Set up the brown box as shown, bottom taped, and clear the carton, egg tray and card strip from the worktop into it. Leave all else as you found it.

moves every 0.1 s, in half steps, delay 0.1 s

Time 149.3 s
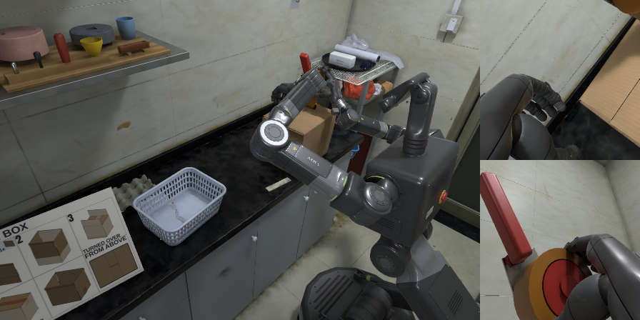C537 R588641589426501568527409531096t515492623i521605623m504606626r488604622l472600605e688694561 L547644534477594524536531412047t515484624i521422625m504423625r488421622l472420609e523624434

R493498487501500499500 L465456406522500521500e477504399
R490498485 L466458408520500519500e480514399
R484498482 L469462405516498515500e487516400
R478498474501500499500 L472470402510498510500e493520397
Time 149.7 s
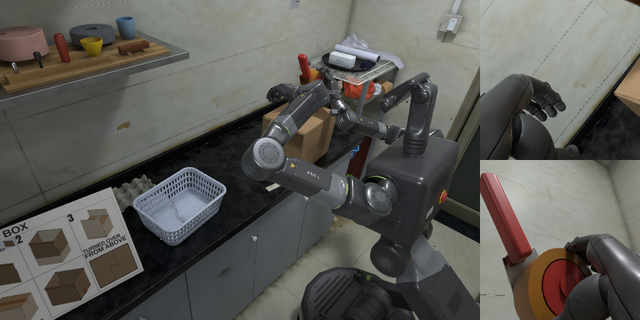C537 R586641586426501568526408530096t516491623i521605623m504606626r488604622l472600605e685695561 L539634515463585539530550419047t515484624i521422625m504423625r488421622l472420609e518626412

R472498468 L474474402504500504500
R469498463501500499500 L476478403501500501500
R466500463503500497500e458508498 L480482416
R466500463503500497500e458504498 L485484431
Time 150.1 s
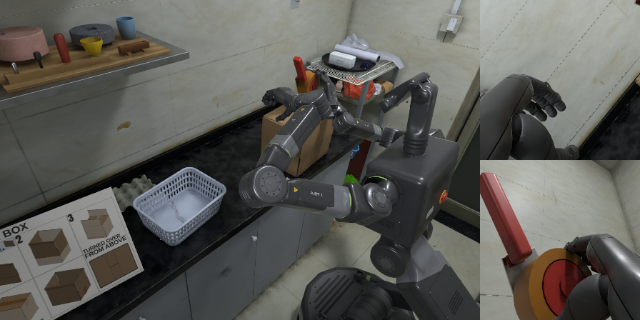C537 R579641579426501568525408529096t516491623i521605623m504606626r488604622l472600605e677697560 L534629494460582542529554421047t515484624i521422625m504423625r488421622l472420609e519632391

R469500466501500499500 L493490455
R471500467503500497500 L498494476
R472500468503500497500 L500496492
R472500468501500499500
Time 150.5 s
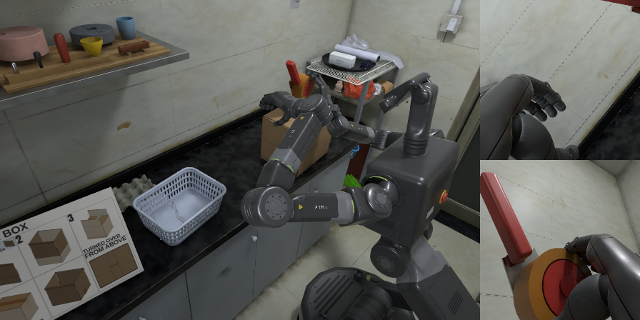C537 R572642572427501568523406526096t515492623i521605623m504606626r488604622l472600605e668699559 L532628486461582542529554421047t515484624i521422625m504423625r488421622l472420609e521634385

R472500468501500499500e464502494
R474500467503498497500e466500495
R474500467503498497500e466502493
R474500467504500496500
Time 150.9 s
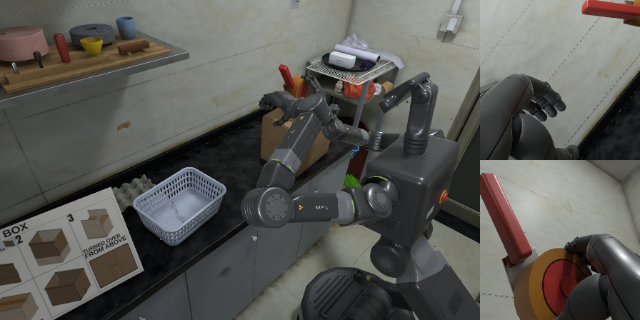C537 R567642566427501568521405524096t515491623i521605623m504606626r488604622l472600605e662699558 L532628486461582541529554421047t515484624i521422625m504423625r488421622l472420609e521634385

R474500470504500496500
R475502471505500494500
R475502471507500493500
R477504472507500493500t501533501m501478501
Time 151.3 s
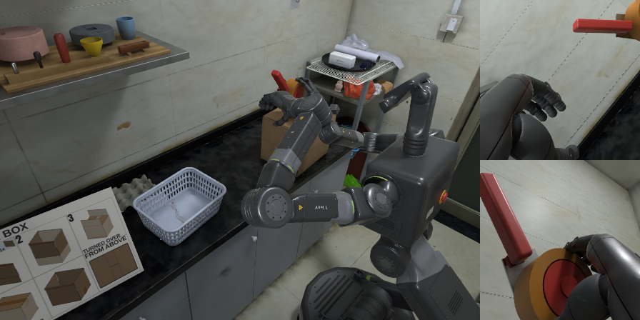C537 R560642559427501568517403520096t514492623i521605623m504606626r488604622l472600605e655700556 L532628486461582541529554421047t515484624i521422625m504423625r488421622l472420609e521634385

R476504470507498493500e476494496
R477502472507498493500e477492498
R477502472507500493500e476496494
R477504472507500493500e477496492
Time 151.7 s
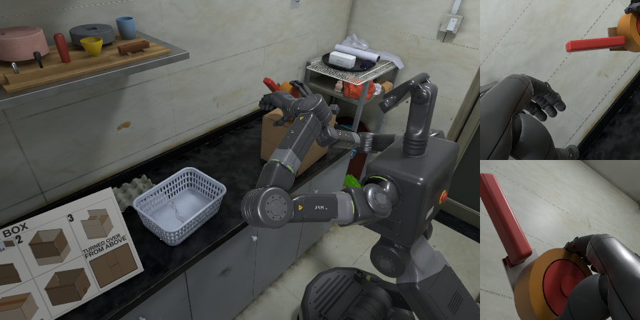C537 R554643552427501568510401512096t515492623i521605623m504606626r488604622l472600605e649698555 L532628486461582541529554421047t515484624i521422625m504423625r488421622l472420609e520634385

R479504472507500493500
R481506474508500491500
R479508475510500490500
R479508475510498490500t503534501r500489502
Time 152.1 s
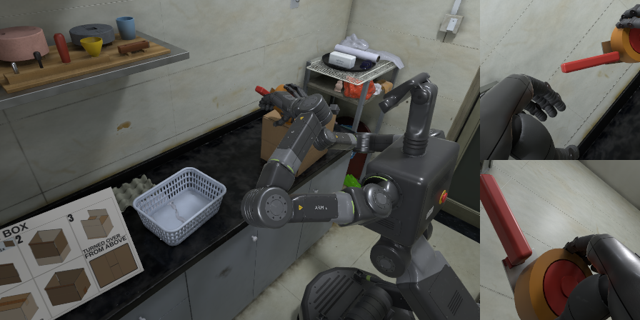C537 R549645546427501568502400504096t514491623i521605623m504606626r488604622l472600605e645697554 L532628486461582541529554421047t515484624i521422625m504423625r488421622l472420609e521634385

R479508475510498490500
R481508477510500490500
R479508475510500490500e483490498
R479506475510500490500e483488498
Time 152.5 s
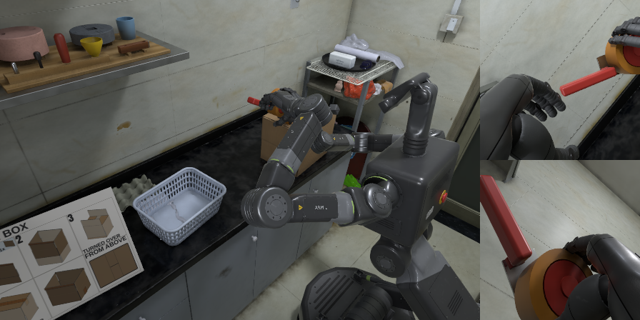C537 R544647541427501568493400495096t513492623i521605623m504606626r488605622l472600605e642696553 L532628486461582541529554421047t515484624i521422625m504423625r488421622l472420609e521634385

R488504483505500494500e489494498
R498500493
hold
hold
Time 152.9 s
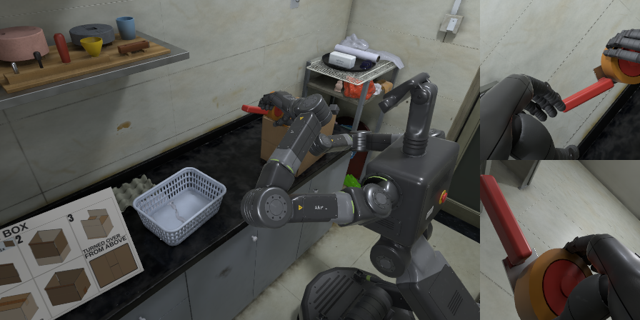C537 R541648538427501568489401490096t515492623i521605623m504606626r488604622l472600605e641695553 L532628486461582541529554421047t515484624i521422625m504423625r488421622l472420609e521634385

R503498500
hold
hold
R504500501t503534501i496478504 L506498503
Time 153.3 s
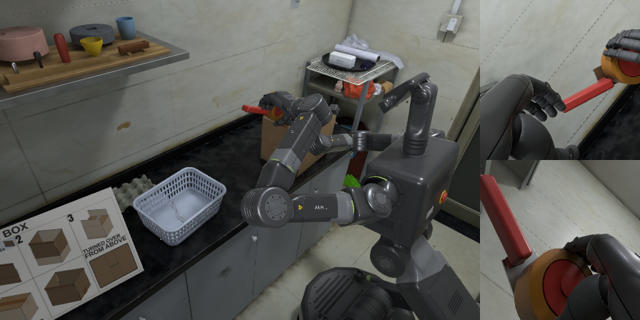C537 R541648538427501568489401490096t515492623i521605623m504606626r488604622l472600605e641695553 L532628486461582541529554421047t515484624i521422625m504423625r488421622l472420609e521634385

hold
hold
R503500503
hold
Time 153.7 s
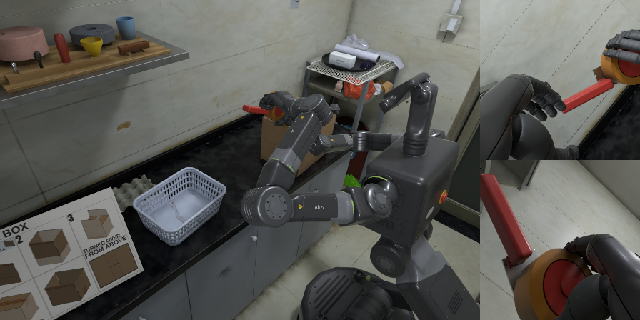C537 R541648538427501568489401490096t515493623i521606623m504606626r487604622l472600605e641695553 L532628486461582541529554421047t515484624i521422625m504423625r488421622l472420609e520634386

R501502501500500500500
R497506494504500496500
R493510490507500493500
R491514489510500490500
